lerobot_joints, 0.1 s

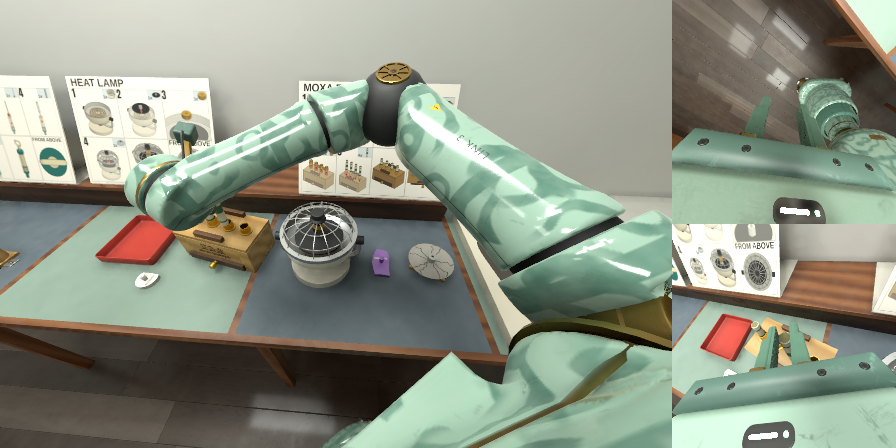R joints 114 9 -106 95 73 -100 134, 633 -16 229, 84 -12 -52, -15 -99 -1, 16. L joints 1 118 19 122 148 -100 56, 385 365 259, 0 2 -100, -20 -98 -2, 38. Torso joints 267. Base. Head -32 45. Camera 165 -42 504, 61 -37 -70, -52 -85 0
{"right_j1.pos": 113.5, "right_j2.pos": 9.2, "right_j3.pos": -106.4, "right_j4.pos": 95.2, "right_j5.pos": 73.2, "right_j6.pos": -99.7, "right_j7.pos": 134.4, "right_grip.pos": 15, "left_j1.pos": 0.9, "left_j2.pos": 117.8, "left_j3.pos": 19.3, "left_j4.pos": 121.7, "left_j5.pos": 147.5, "left_j6.pos": -99.9, "left_j7.pos": 56.1, "left_grip.pos": 34, "t1.pos": 266.9, "forward.pos": 0.0, "left.pos": 0.0, "turn_left.pos": 0.0, "pan.pos": -31.6, "tilt.pos": 44.7}

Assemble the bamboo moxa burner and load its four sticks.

{"right_j1.pos": 113.1, "right_j2.pos": 9.3, "right_j3.pos": -106.4, "right_j4.pos": 94.3, "right_j5.pos": 72.5, "right_j6.pos": -98.8, "right_j7.pos": 133.4, "right_grip.pos": 0, "left_j1.pos": 0.9, "left_j2.pos": 117.8, "left_j3.pos": 19.3, "left_j4.pos": 121.6, "left_j5.pos": 147.5, "left_j6.pos": -99.8, "left_j7.pos": 56.0, "left_grip.pos": 34, "t1.pos": 266.9, "forward.pos": 0.1, "left.pos": 0.2, "turn_left.pos": 0.0, "pan.pos": -31.4, "tilt.pos": 44.7}
